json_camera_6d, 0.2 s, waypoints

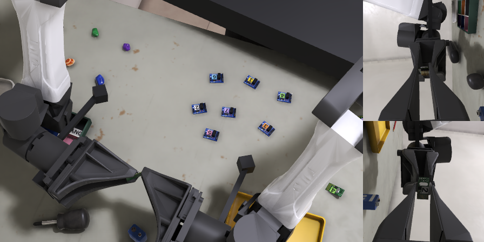R -79 79 772, 83 49 -26, -3 -43 -90, 20. L -49 82 771, -90 -43 12, -6 38 92, 14. Camera 862, 2 -39 -92
{"right": {"position": [-0.079, 0.079, 0.772], "rotation": [0.555, -0.759, 0.339, -0.030, -0.426, -0.904], "gripper": 0.020}, "left": {"position": [-0.049, 0.082, 0.771], "rotation": [0.438, -0.821, 0.367, -0.058, 0.381, 0.923], "gripper": 0.014}}

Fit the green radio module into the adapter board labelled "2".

{"right": {"position": [-0.075, 0.079, 0.772], "rotation": [0.552, -0.759, 0.345, -0.026, -0.430, -0.903], "gripper": 0.020}, "left": {"position": [-0.049, 0.082, 0.771], "rotation": [0.434, -0.822, 0.368, -0.060, 0.381, 0.922], "gripper": 0.011}}
